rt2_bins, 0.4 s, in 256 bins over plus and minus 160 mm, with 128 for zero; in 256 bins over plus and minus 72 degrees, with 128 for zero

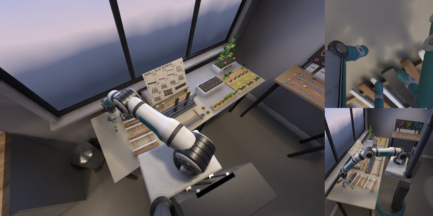R 643 315 48, 0 0 -100, 2 -100 0, 70, tips 0 -43 146, 113 -36 130, 26 35 146, -25 35 147, -113 -37 129. Base. Camera 8 161 1015, 50 -23 -83, -41 -91 0

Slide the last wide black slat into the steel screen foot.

0 127 127 111 128 128 128 149 128 130 128 128 128 128 127 127 128 130 126 128 128 128 128 128 128 128
